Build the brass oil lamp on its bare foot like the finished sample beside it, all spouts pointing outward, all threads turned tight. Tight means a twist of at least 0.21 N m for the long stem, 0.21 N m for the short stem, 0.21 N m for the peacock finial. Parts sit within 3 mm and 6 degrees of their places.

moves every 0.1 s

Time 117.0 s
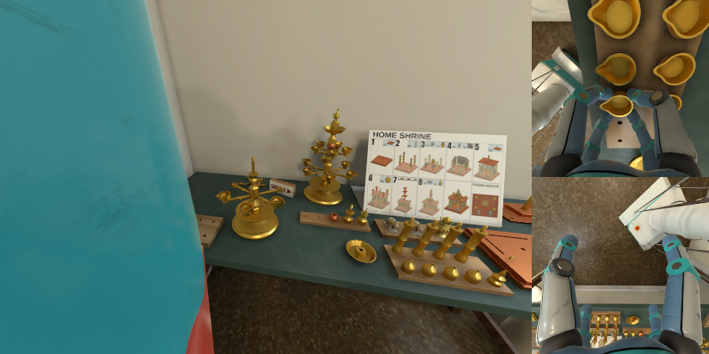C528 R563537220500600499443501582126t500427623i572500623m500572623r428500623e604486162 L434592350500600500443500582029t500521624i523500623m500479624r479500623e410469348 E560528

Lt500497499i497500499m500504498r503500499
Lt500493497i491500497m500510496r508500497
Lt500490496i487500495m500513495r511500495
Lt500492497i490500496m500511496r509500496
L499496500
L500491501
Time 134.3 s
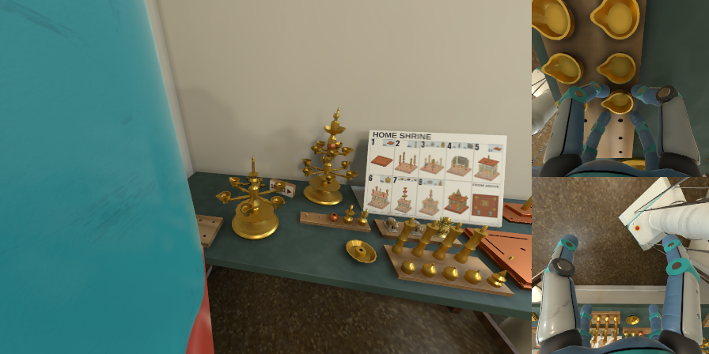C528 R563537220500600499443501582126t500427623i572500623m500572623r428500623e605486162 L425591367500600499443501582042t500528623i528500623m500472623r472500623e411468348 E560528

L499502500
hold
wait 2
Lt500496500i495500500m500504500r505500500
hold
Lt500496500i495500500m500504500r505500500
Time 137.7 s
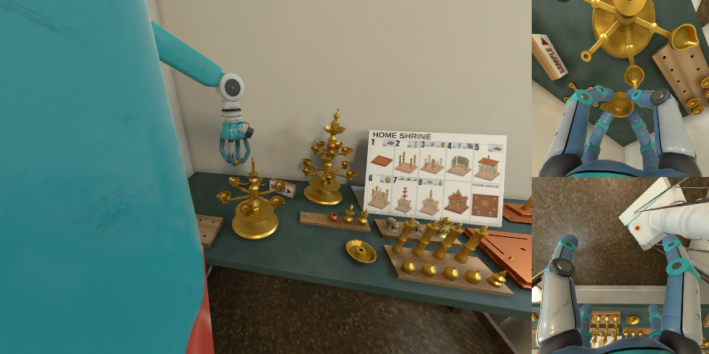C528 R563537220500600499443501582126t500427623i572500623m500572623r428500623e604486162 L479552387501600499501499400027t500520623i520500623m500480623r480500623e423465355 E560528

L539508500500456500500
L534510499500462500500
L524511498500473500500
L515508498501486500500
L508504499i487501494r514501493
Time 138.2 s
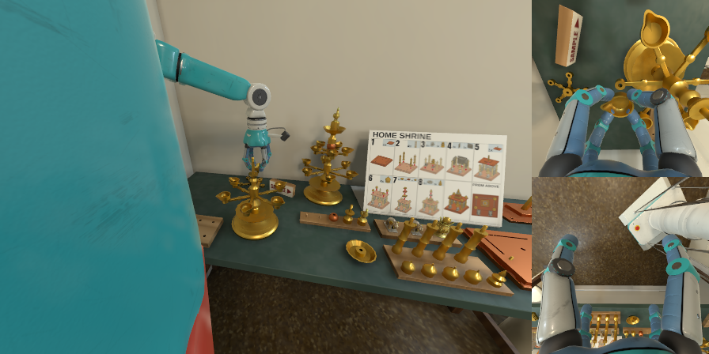C528 R563537220500600499443501582126t500427623i572500623m500572623r428500623e604486162 L495557386500600499557499418027t500520623i520500623m500480623r480500623e433479358 E560528

L503501499i487501494r514501493
Li487501494r514501494
Li487501494r514501494
Li487501494r514501494
L499499500i487501494r514501494
L499502500500499500500i487501494r514501494
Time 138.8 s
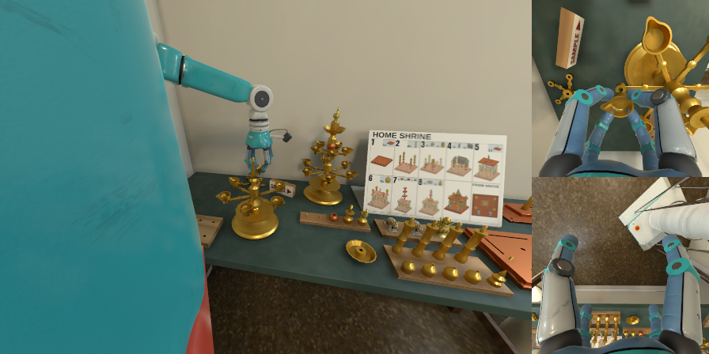C528 R563537220500600499443501582126t500427623i572500623m500572623r428500623e604486162 L496558386500600500557500418027t500520623i520500623m500480623r480500623e433480358 E560528

L499506499i487501494r514501494
L499509499i487501494r514501494
L499509499501500499500i487501494r514501494
L500508500i487501494r514501494
L500507500i487502494r514502494
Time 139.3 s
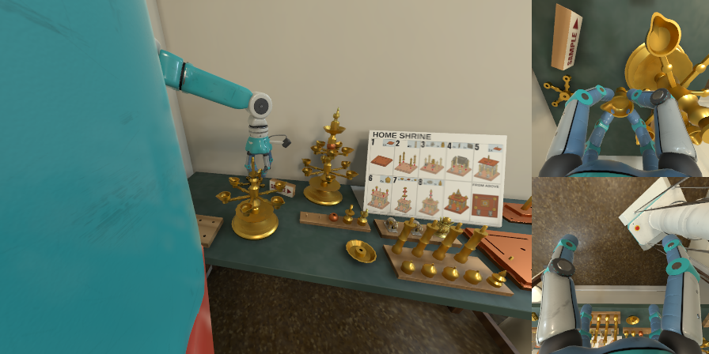C528 R563537220500600499443501582126t500427623i572500623m500572623r428500623e604486162 L496563386501600500558500418027t500520623i520500623m500480623r480500623e434483358 E560528

L500507500i487502494r514502494
L499505500i487502494r514502494
L499503500i487502494r514502494
L500502499i487502494r514502494
Lt500491496i487502494r514502494
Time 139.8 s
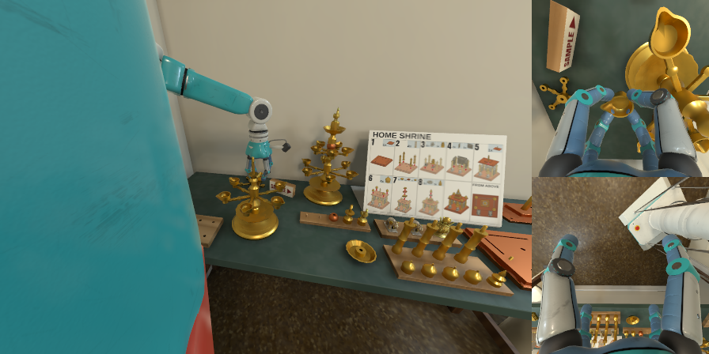C528 R563537220500600499443501582126t500427623i572500623m500572623r428500623e604486162 L496566386501600500558500418027t500520623i520500623m500480623r480500623e434485358 E560528

Li487502494r514502494
L499499500i487502494r514502494
Li487502494r514502494
L499499500500499500500t500496498i493501497m500506497r507501497
Lt500499500i499500500m500501500r501500500
Lt500502500i501500500m500499500r498500500
Lt500503500i503500500m500497500r497500500
Lt500504500i504500500m500496500r496500500
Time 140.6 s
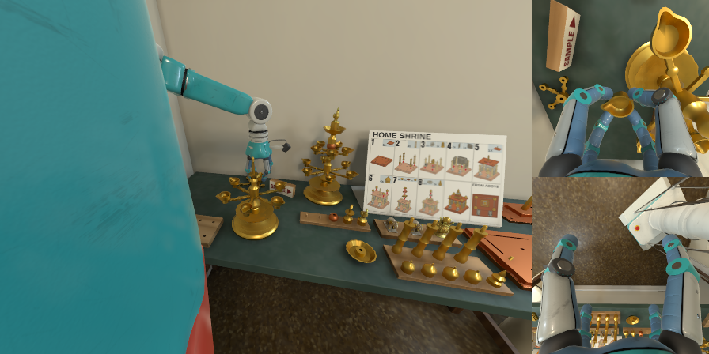C528 R563538220500600499443501582126t500427623i572500623m500572623r428500623e604486162 L496566386501600500558500419031t500522623i522500623m500478623r478500623e434485358 E560528

L500498500500501500500t500505500i506500500m500495500r494500500
L500497500
L500495500i503500500m500497500r497500500
L499490499
L497483499
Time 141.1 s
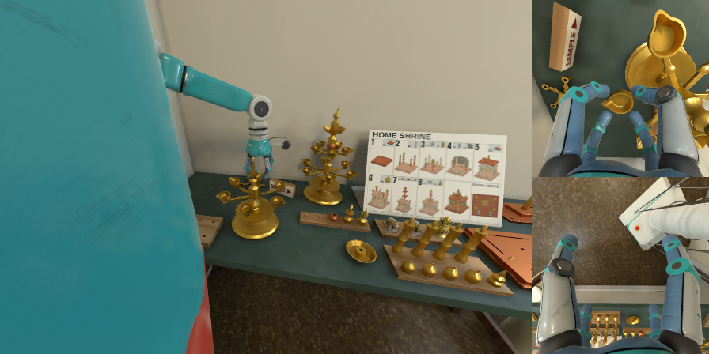C528 R563537220500600499443501582126t500427623i572500623m500572623r428500623e604486162 L496563386501600500558500418041t500527623i528500623m500473623r473500623e434484358 E560528

L487479500
L472479501
L459480502499499500500
L451480501
L449480501
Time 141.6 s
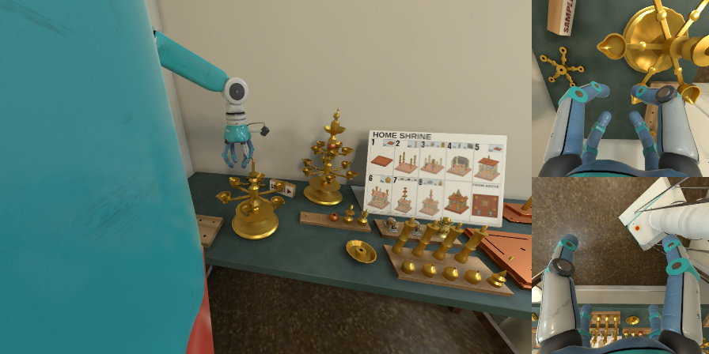C528 R563537220500600499443501582126t500427623i572500623m500572623r428500623e605486162 L477553387501600500559499419041t500527623i528500623m500473623r473500623e423467355 E560528

L450481502
L454483502
L461486502
L470489501
L481493501
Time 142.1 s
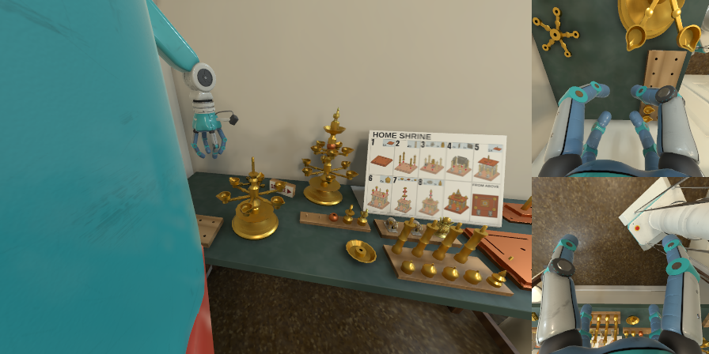C528 R563538220500600499443501582126t500427623i572500623m500572623r428500623e604486162 L457546388501600500559499419041t500527623i528500623m500473623r473500623e423441349 E560528

L489496500
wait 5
L500499499
hold
hold
hold
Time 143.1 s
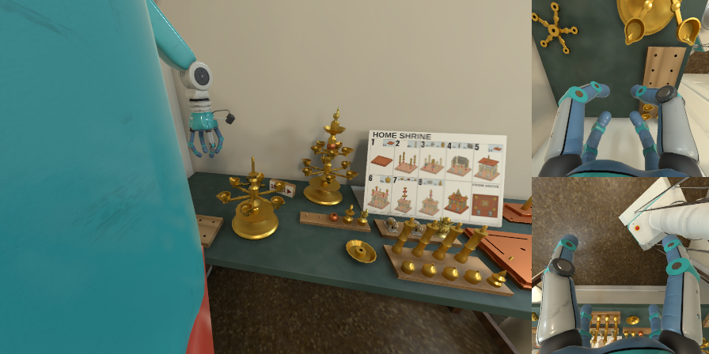C528 R563537220500600499443501582126t500427623i572500623m500572623r428500623e604486162 L454545388501600500559499419041t500527623i528500623m500473623r473500623e423439348 E560528

B503500500
B513500500
B526500500
B537500500
B547500500
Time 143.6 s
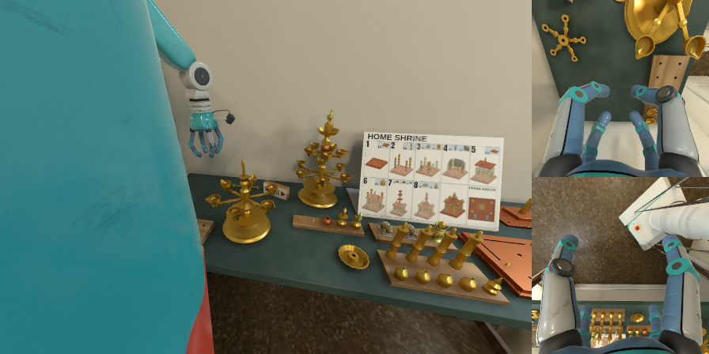C528 R563537220501600499443501582126t500427623i572500623m500572623r428500623e605486162 L454545388501600500559499419041t500527623i528500623m500473623r473500623e424439348 E560528

B555500500
B559500499
B560500499
B557500499
B551500499
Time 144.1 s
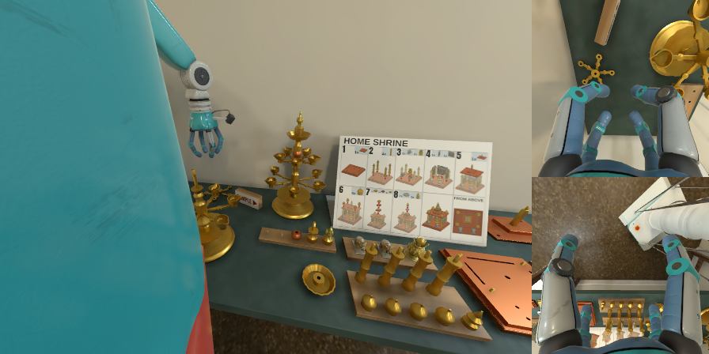C528 R563538220500600499443501582126t500427623i572500623m500572623r428500623e604486161 L454545388501600499559499419041t500527623i528500623m500473623r473500623e423439348 E560528

B543500499
B532500499
B518500499
hold
hold
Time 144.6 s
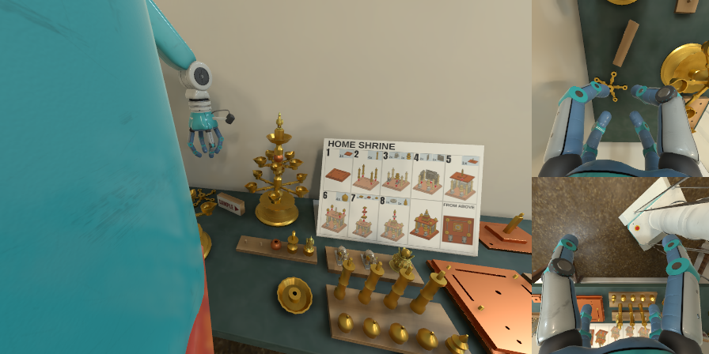C528 R563538220500600499443501582126t500427623i572500623m500572623r428500623e604486161 L454545388501600499559499419041t500527623i528500623m500473623r473500623e423439347 E560528

hold
hold
hold
hold
R498498499
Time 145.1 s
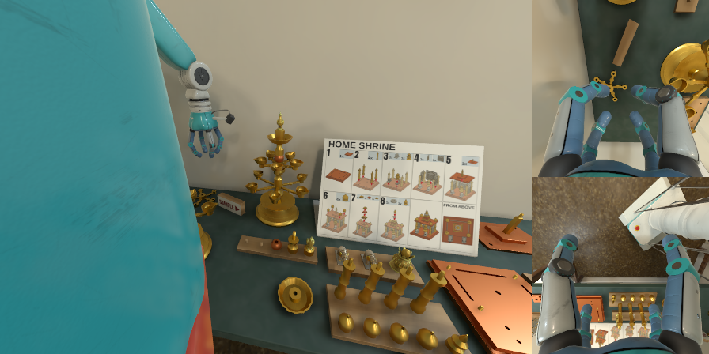C528 R563538220500600499443501582126t500427623i572500623m500572623r428500623e604486162 L454545388501600500559499419041t500527623i528500623m500473623r473500623e423439348 E560528

hold
hold
L497505502t500498500i497500500m500502500r502500500
L493513504i495500499m500505499r505500499
L488525507i498500500m500502500r502500500
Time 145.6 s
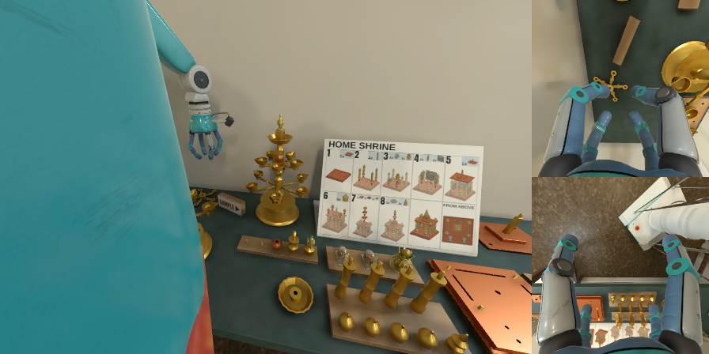C528 R563537220500600499443501582126t500427623i572500623m500572623r428500623e604486162 L453548389501600499559499419038t500526623i526500623m500474623r474500623e422442349 E560528

L485534511t500497500i495500499m500504499r505500499
L482542513500499500500t500499500i501500500m500499500r499500500
L481545514r499500500
L480545514t500501500
L481543514
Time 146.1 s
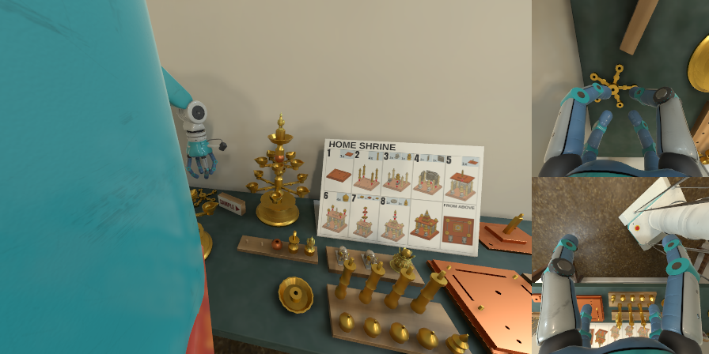C528 R563537220500600499443501582126t500427623i572500623m500572623r428500623e604486162 L443571396501600499559498420036t500525623i525500623m500475623r475500623e417467352 E560528

L483538512
L486530509500499501500
L491520506
L495511504
L497504502
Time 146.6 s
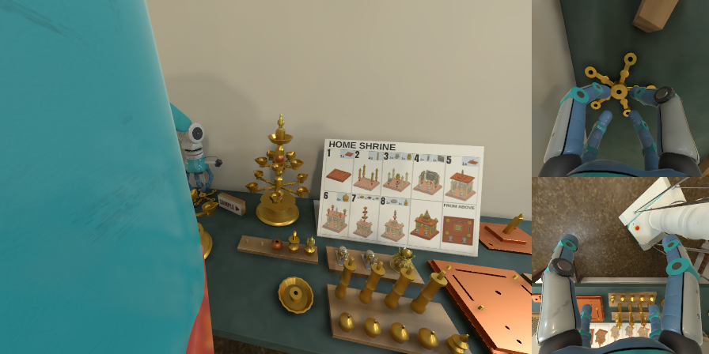C528 R563537220500600499443501582126t500427623i572500623m500572623r428500623e604486162 L437587401500600499560499420037t500525623i525500623m500475623r475500623e418484351 E560528

hold
hold
hold
hold
L500498500
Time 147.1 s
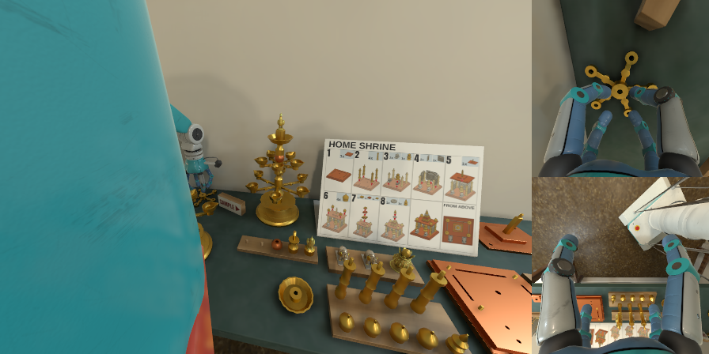C528 R563537220500600499443501582126t500427623i572500623m500572623r428500623e604486162 L437587401500600499560499420037t500525623i525500623m500475623r475500623e418484351 E560528

L500498501
hold
hold
hold
L500503500
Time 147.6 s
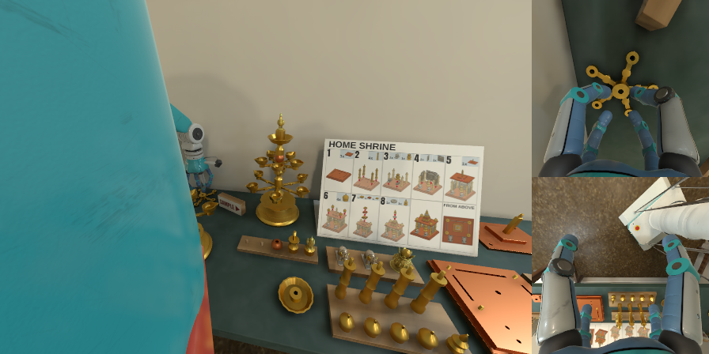C528 R563537220500600499443501582126t500427623i572500623m500572623r428500623e604486162 L437587401500600499560499420037t500525623i525500623m500475623r475500623e418484351 E560528

L500509499
L500516499
L500518500
L500514500
L499508499
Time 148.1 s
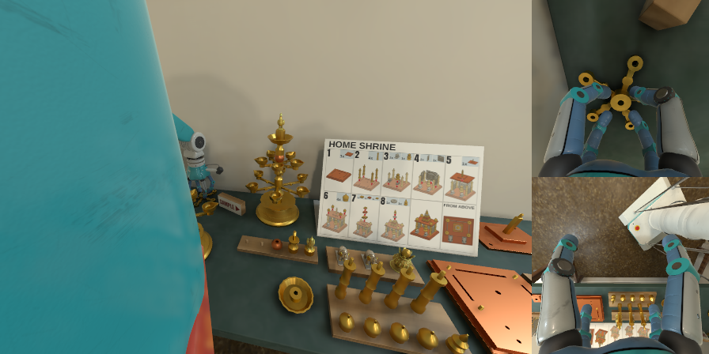C528 R563537220500600499443501582126t500427623i572500623m500572623r428500623e604486162 L437594401500600499560499420037t500525623i525500623m500475623r475500623e420492350 E560528

L499503499
hold
hold
Lt500497500i496500500m500503500r504500500
Lt500496500m500504500r505500500
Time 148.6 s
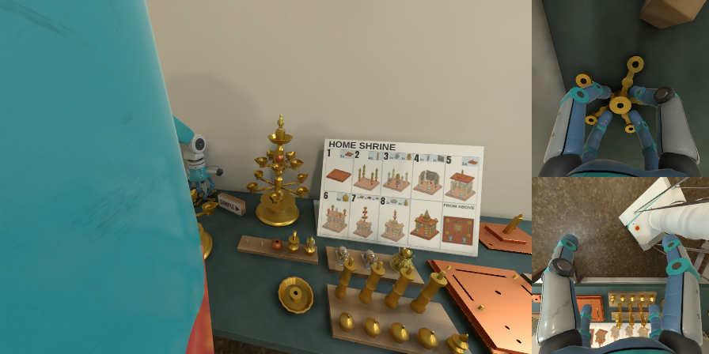C528 R563537220500600499443501582126t500427623i572500623m500572623r428500623e604486162 L437596401500600499560499420037t500525623i525500623m500475623r475500623e421493350 E560528

Lt500496500i496500500
Lt500496500i495500500m500504500r505500500
Lt500496500m500504500r505500500
Lt500496500i495500500m500504500r505500500
Lt500501500i499500500m500504500r500500499
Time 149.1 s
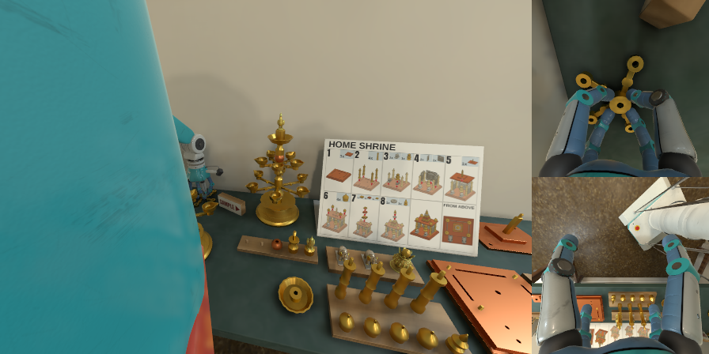C528 R563537220500600499443501582126t500427623i572500623m500572623r428500623e604486162 L437595401500600499560499420026t500519623i520500623m500480623r481500624e421493350 E560528

Lt500497499i495500498m500504499r506500498
Lt500490495i486500493m500513494r515500492
Lt500484492i479500488m500520489r523500488
Lt500488494i483500491m500516492r518500491
L500495500
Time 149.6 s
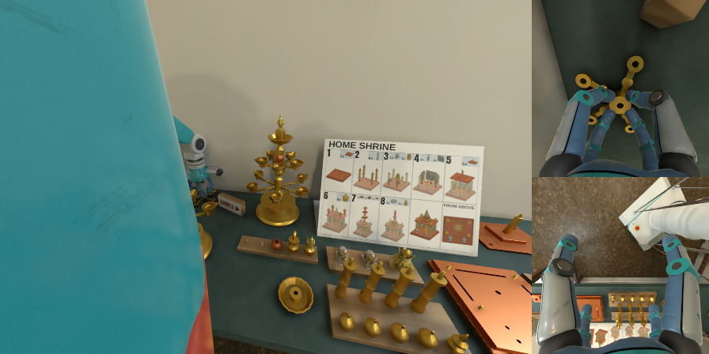C528 R563537220500600499443501582126t500427623i572500623m500572623r428500623e604486162 L437596401500600499560499420023t500518622i518500622m500482622r482500623e421493350 E560528

L500489500
L500477499501502500500
L500466497501503499500
L501455493500506499500t500487494i481500491m500517491r519500490
L502449487499508500500t500486493i479500489m500520489r522500488
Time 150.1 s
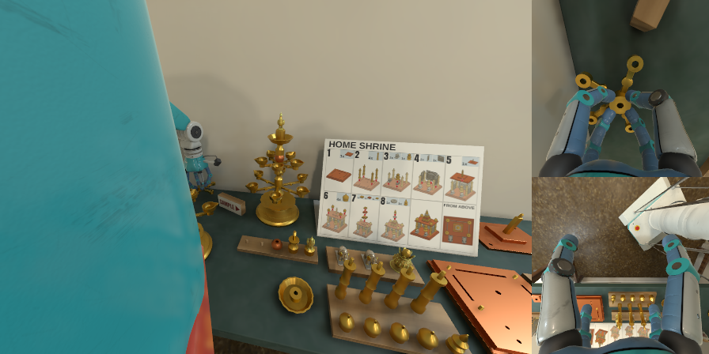C528 R563537220500600499443501582126t500427623i572500623m500572623r428500623e605486162 L437582399501600500556499417023t500518622i518500622m500482622r482500623e416479351 E560528

L506448481500508500500t500484491i477500487m500522487r524500486
L510451477500508500500t500485492
L516454474499509500500
L522457474499509500500r523500487
L528461477500509500500
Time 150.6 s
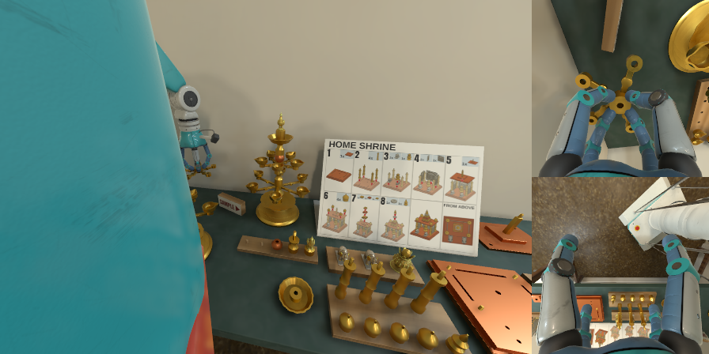C528 R563537220500600499443501582126t500427623i572500623m500572623r428500623e605486162 L443559389501600499543499410022t500518622i518500623m500482622r482500623e422445349 E560528

L532465481500508500500e517467493
L532471488500507500500e509482495
L528478494500506500500e504491497
L520486498e503498500
L512492500e502501501
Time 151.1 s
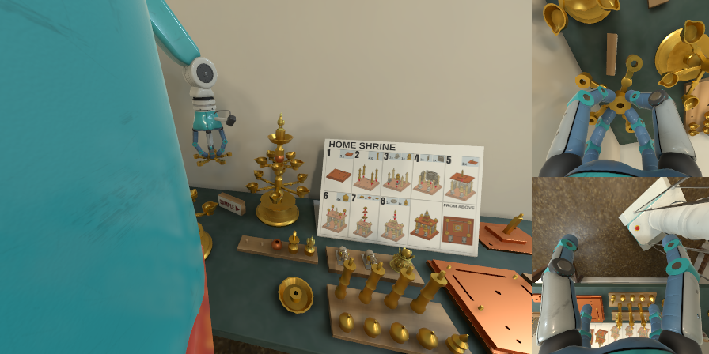C528 R563537220500600499443501582126t500427623i572500623m500572623r428500623e604486162 L460543381500600500531500405022t500518622i518500623m500482622r482500623e427435347 E560528

L505496500e500502501
Le500501501
hold
hold
B500500501
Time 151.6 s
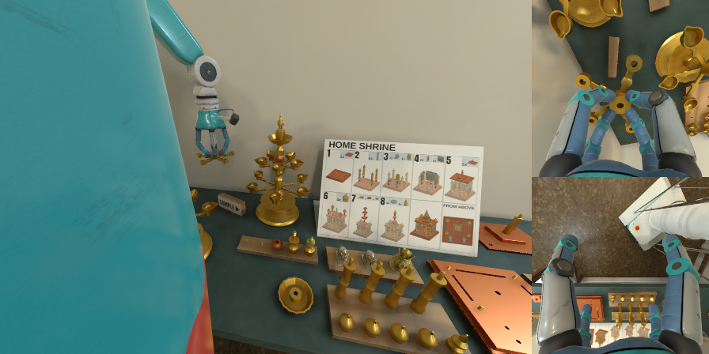C528 R563538220500600499443501582126t500427623i572500623m500572623r428500623e604486162 L461543382500600500531500405022t500518622i518500623m500482622r482500623e427435347 E560528

B500500507
B499500520
B497500536
L496498499 B496501549
B495503557
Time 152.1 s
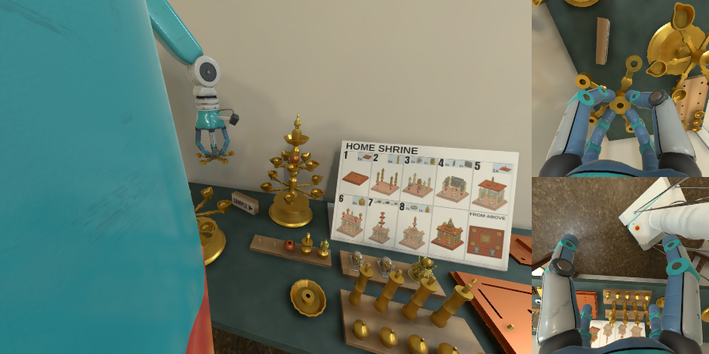C528 R563538221500600499443501582126t500427623i572500623m500572623r428500623e605486162 L461543382500600500531500405022t500518622i518500623m500482622r482500623e427435347 E560528

R501499501 B495504566
L500498500 B495504574
R499499500 B495506577
B495508575
B495510573
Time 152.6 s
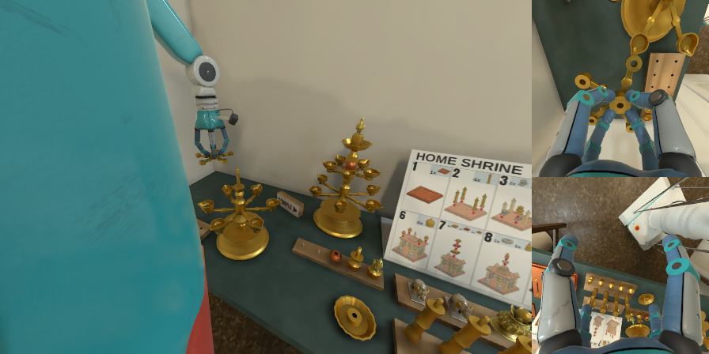C528 R563538221500600499443501582126t500427623i572500623m500572623r428500623e605486162 L461543382500600500531500405022t500518622i518500623m500482622r482500623e427435347 E560528

B494511567
B495513557
B495515546
B496516530
L502498501 B497517517
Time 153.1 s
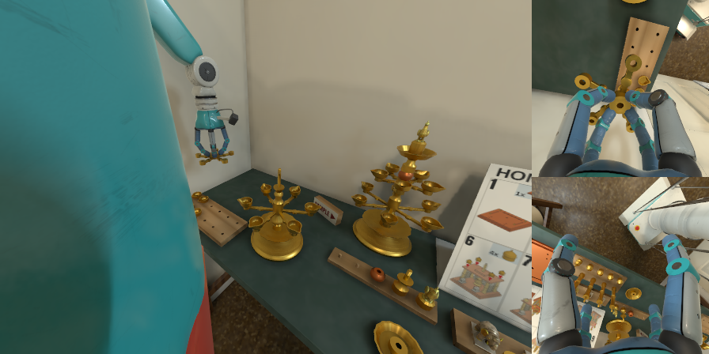C528 R563538221500600499443501582126t500427623i572500623m500572623r428500623e605486162 L461543382501600500531500405022t500518622i518500623m500482622r482500623e427435347 E560528

L501498500
R500499499
hold
hold
hold
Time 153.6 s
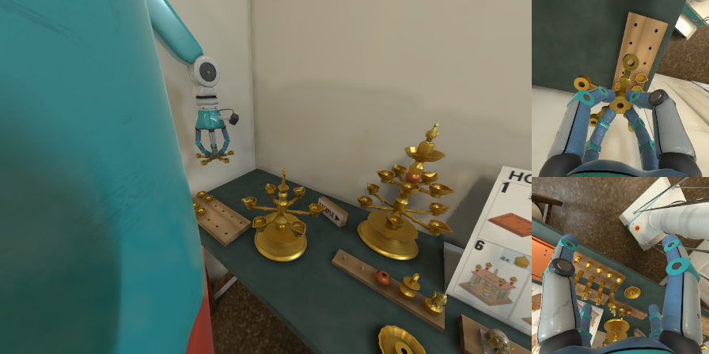C528 R563538221500600499443501582126t500427623i572500623m500572623r428500623e605486162 L461543382500600500531500405022t500518622i518500622m500482622r483500623e427435347 E560528

L505494496 B500500500
L512488491500501500500
L525482484500505500500
L530478476500507500500i477501487r523501488
L536477470500509500500i477501487r523501488
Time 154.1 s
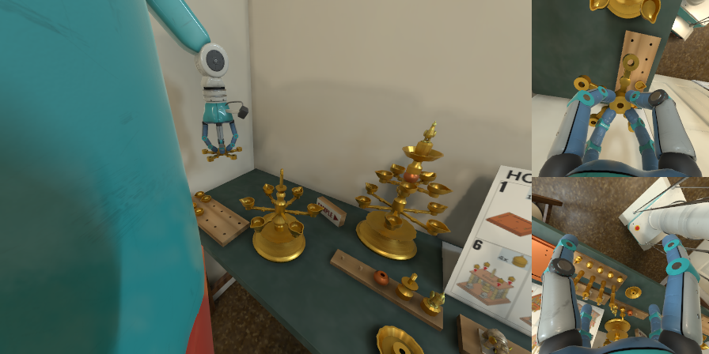C528 R563538221500600499443501582126t500427623i572500623m500572623r428500623e604486162 L470537375500600500525500403022t500518622i518500622m500482622r483500623e430430345 E560528

R500499500 L543480468500510500500i477501487r523501488e512494500
R501499501 L547484468500510500500i478501487r523501487e518497503
L547487467500509500500i478501487r523501487e529494502
L547491467500509499500i478501487r523501487e540490500
L546495467499510499500i478501487r523501487e542495501
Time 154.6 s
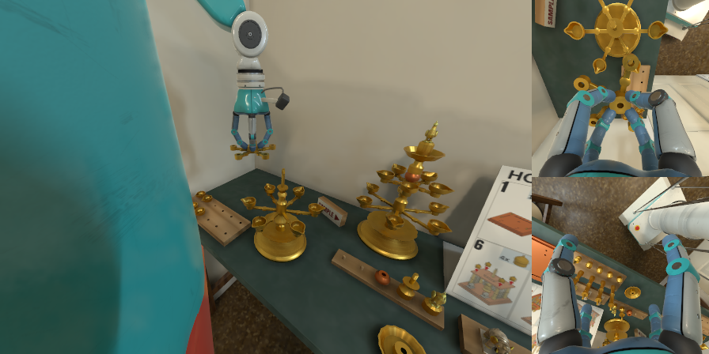C528 R563538221500600499443501582126t500427623i572500623m500572623r428500623e604486162 L492529360499600500509500400022t500518622i518500622m500482622r483500623e444426346 E560528

L541499471499509499500i478502487m500521488r523502487e536503503
L534502476499507499500i478502487r523502487e531504501
L523502484500504499500i478502487r523502487e523503500
L513501491500502499500i478502487r523502487e512504501
R499499499 L505499496i478502487r523502487e504503501
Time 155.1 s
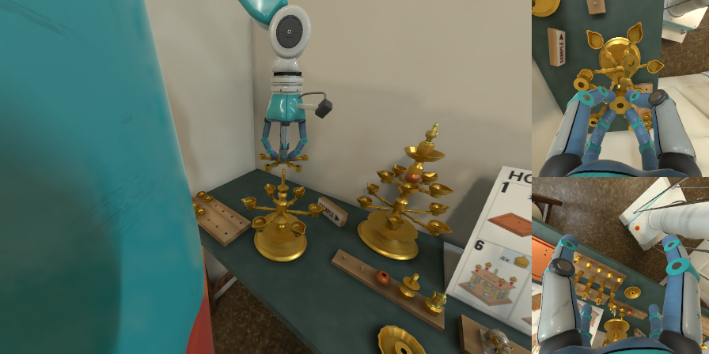C528 R563538221500600499443501582126t500427623i572500623m500572623r428500623e604486162 L511531347500600500496500400022t500518622i518500622m500482622r483500623e459427346 E560528

R499499499 Li478502487r523502487e501501500
Li478502487r523502487
Li478502487r523502487
Li478502487r523502487
Li478502487r523502487
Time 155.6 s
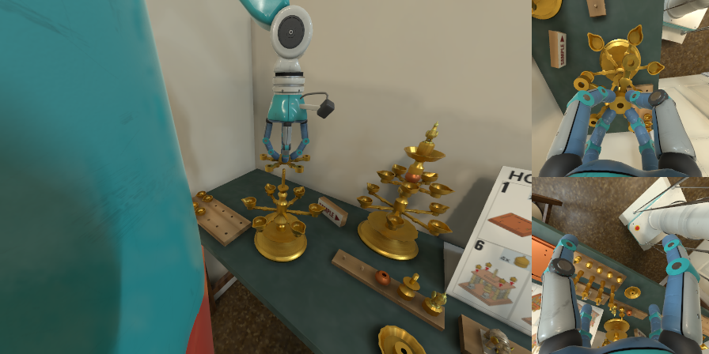C528 R563538221500600499443501582126t500427623i572500623m500572623r428500623e604486162 L512531347500600500496500400022t500518622i518500622m500482622r483500623e459427346 E560528

L499498499i478502487r523502487
Li478502487r523502486
Li478502487r523502486
Li478502487r523502486
Lt500484492i478502487r523502487
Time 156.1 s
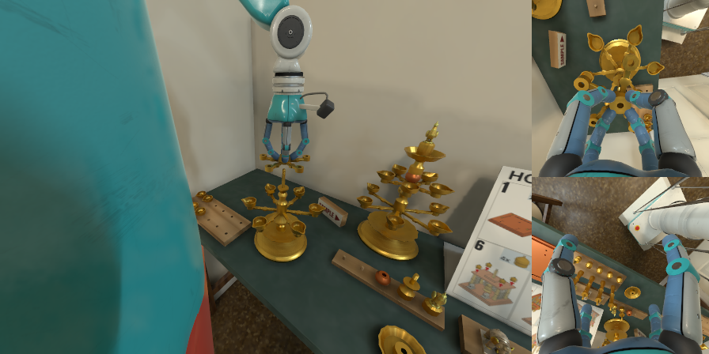C528 R563538221500600499443501582126t500427623i572500623m500572623r428500623e604486162 L512531347500600500496500400022t500518622i518500622m500482622r483500623e459427346 E560528

Li478502487r523502487
L499499500500501500500i478502487r523502487
L499502500500504501500i478502487r523502487
L500505500499506501500i478502487r523502487
L500508499499506501500i478502487r523502487
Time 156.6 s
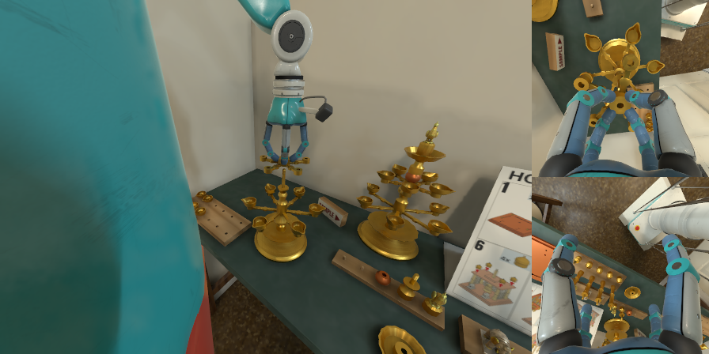C528 R563538221500600499443501582126t500427623i572500623m500572623r428500623e604486162 L511533347499600499490499400022t500517623i518500622m500482622r483500623e461428347 E560528

L500509499500505501500i478502487r523502487
L499507500i478502487r523502487
L499506500i478502487r523502487
L499507500i478502487r523502487
L499506499i478502487r523502487
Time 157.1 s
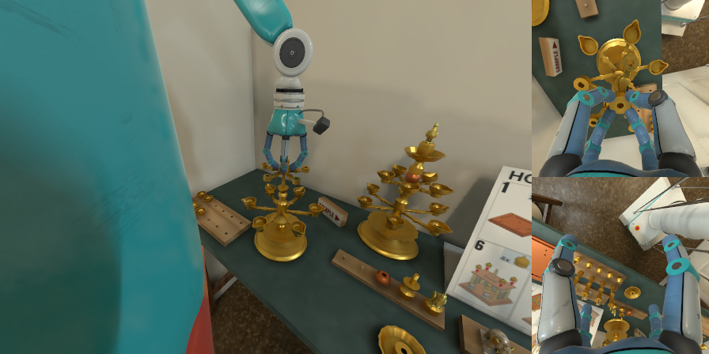C528 R563538221500600499443501582126t500427623i572500623m500572623r428500623e604486162 L512538347498600499486499401022t500517623i518500622m500482622r483500623e465430347 E560528

L500504499i478502487r523502487
L499502500i478502487r523502486
L499499500i478502487r523502486
Li478502487r523502486
Li478502487r523502487
Li478502487r523502486
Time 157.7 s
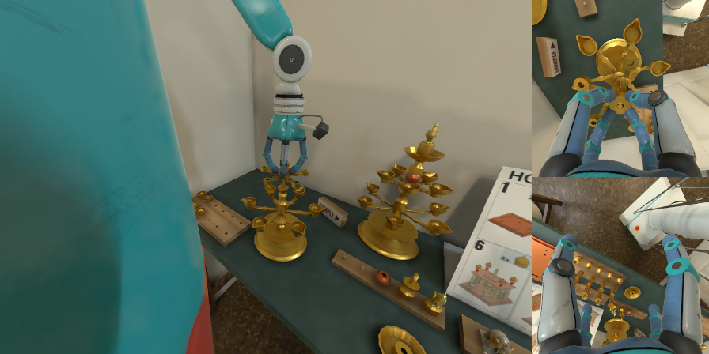C528 R563538221500600499443501582126t500427623i572500623m500572623r428500623e604486162 L512540347498600499486499401022t500517623i518500622m500482622r483500623e466431347 E560528

L499500499i478502487r523502486
L499503499i478503487r523503486
L500508500t500484491i478503487r523503486
L500513500499500500500i478503487r523503486
L499513499i478503487r523503486e505511504
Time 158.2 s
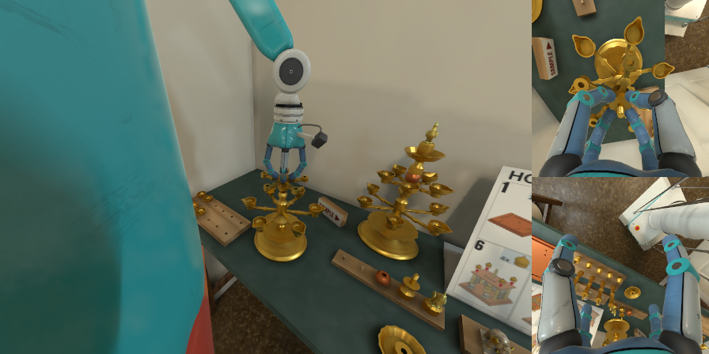C528 R563538221500600499443501582126t500427623i572500623m500572623r428500623e604486162 L512545347498600498486498401022t500517622i518500622m500482622r483500623e469433348 E560528

L499509499i478503487r523503486e502510504
L499505500i478503487r523503486e502506502
Li478503487r523503486e501503501
Li478503487r523503486
Li478503487r523503486
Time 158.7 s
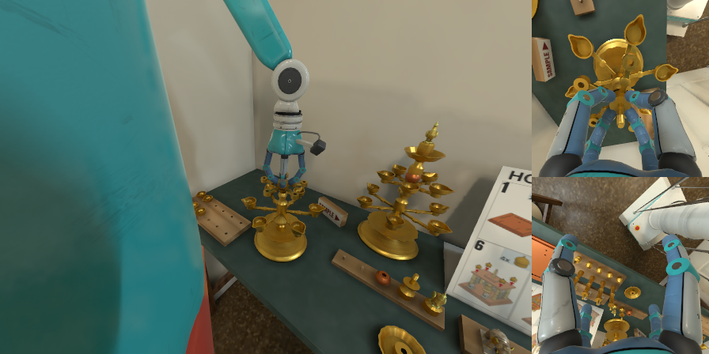C528 R563538221500600499443501582126t500427623i572500623m500572623r428500623e604486162 L512548347498600498486498401022t500517622i518500622m500482622r483500623e469436349 E560528

Li478503487r523503486
Li478503488r523503487
Li478503488r523503487
L499496499i478503487r523503486
L499493499i478503487r523503486
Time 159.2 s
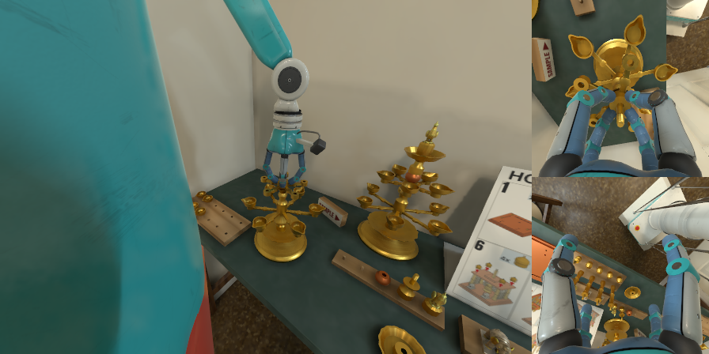C528 R563538221500600499443501582126t500427623i572500623m500572623r428500623e604486162 L511547347498600498486498401022t500517622i518500622m500482622r483500623e469436349 E560528

L499489499i478503487r523503486
L499485499i478503487r523503486
L499479500i478503487r523503486
L499474500i478503487r523503486
L499469499i478503487r523503486
